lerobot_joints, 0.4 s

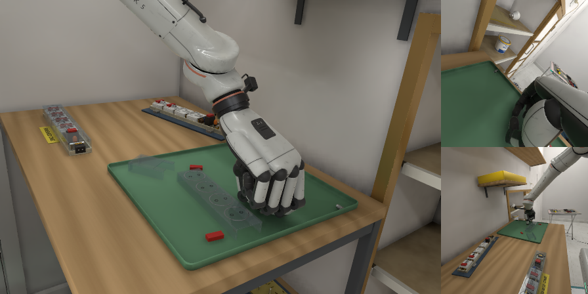R joints 24 25 106 -61 39 76, 600 -330 2, -1 1 -100, 33 -94 -1, 0, tips 25 55 154, 27 78 156, 9 61 101, -14 57 90, -30 56 81. Torso joints 404. Camera 207 -762 365, 51 77 -38, 85 -53 8
{"j1.pos": 24.1, "j2.pos": 24.6, "j3.pos": 105.5, "j4.pos": -61.0, "j5.pos": 39.4, "j6.pos": 75.6, "grip.pos": 0, "thumb_x.pos": 24.9, "thumb_y.pos": 54.8, "thumb_z.pos": 153.6, "index_x.pos": 26.5, "index_y.pos": 77.9, "index_z.pos": 155.5, "middle_x.pos": 9.3, "middle_y.pos": 61.0, "middle_z.pos": 100.8, "ring_x.pos": -14.2, "ring_y.pos": 57.3, "ring_z.pos": 89.9, "little_x.pos": -30.0, "little_y.pos": 56.4, "little_z.pos": 81.0, "t1.pos": 403.9}

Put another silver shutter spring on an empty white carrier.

{"j1.pos": 24.1, "j2.pos": 24.1, "j3.pos": 105.4, "j4.pos": -60.4, "j5.pos": 39.9, "j6.pos": 74.5, "grip.pos": 0, "thumb_x.pos": 25.0, "thumb_y.pos": 57.3, "thumb_z.pos": 152.7, "index_x.pos": 26.2, "index_y.pos": 75.2, "index_z.pos": 154.9, "middle_x.pos": 9.4, "middle_y.pos": 61.4, "middle_z.pos": 93.5, "ring_x.pos": -14.1, "ring_y.pos": 58.4, "ring_z.pos": 83.3, "little_x.pos": -29.9, "little_y.pos": 58.0, "little_z.pos": 75.7, "t1.pos": 403.9}
